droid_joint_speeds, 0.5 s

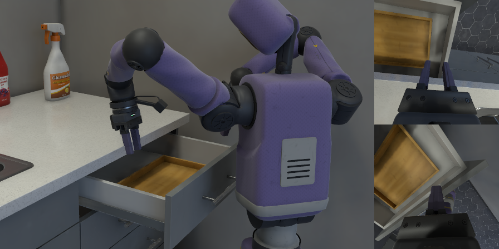R joints 130 10 -112 124 -90 60 101, 299 38 921, 30 9 -95, 21 -98 -3, 0. L joints 34 134 -47 127 129 -70 43, 170 336 939, -16 -18 -97, -72 70 -1, 25. Torso joints 289. Camera -925 551 1355, 91 -29 -30, -29 -95 4

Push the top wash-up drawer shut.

[0.04, -0.23, -0.10, 0.27, 0.18, 0.16, 1.25, 1.00, 0.19, 0.02, 0.01, -0.08, 0.03, -0.25, -0.05, 0.16, 0.001]
